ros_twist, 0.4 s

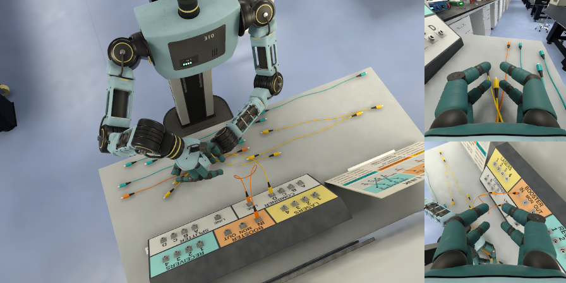R 523 -105 298, 36 61 -70, 86 -51 0, 20, tips 19 -18 131, 19 18 131, -19 18 131, -19 -18 131. L 430 -216 52, 18 -93 -33, -98 -19 0, 13, tips 19 15 131, 19 -15 131, -19 -15 131, -19 15 131. Base. Camera 767 -188 1075, -37 12 -92, 37 93 -3

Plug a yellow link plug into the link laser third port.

right_twist: {linear: {x: 0.000, y: 0.000, z: 0.000}, angular: {x: 0.00, y: 0.00, z: 0.00}}
right_gripper: {position: 0.019}
right_thumb: {thumb_x: 0.000, thumb_y: 0.000, thumb_z: 0.000}
right_index: {index_x: 0.000, index_y: 0.000, index_z: 0.000}
right_middle: {middle_x: 0.000, middle_y: 0.000, middle_z: 0.000}
right_ring: {ring_x: 0.000, ring_y: 0.000, ring_z: 0.000}
left_twist: {linear: {x: 0.012, y: -0.012, z: -0.039}, angular: {x: 0.00, y: 0.00, z: 0.03}}
left_gripper: {position: 0.014}
left_thumb: {thumb_x: 0.000, thumb_y: 0.000, thumb_z: 0.000}
left_index: {index_x: 0.000, index_y: 0.000, index_z: 0.000}
left_middle: {middle_x: 0.000, middle_y: 0.000, middle_z: 0.000}
left_ring: {ring_x: 0.000, ring_y: 0.000, ring_z: 0.000}
cmd_vel: {linear: {x: 0.000, y: 0.000}, angular: {z: 0.000}}
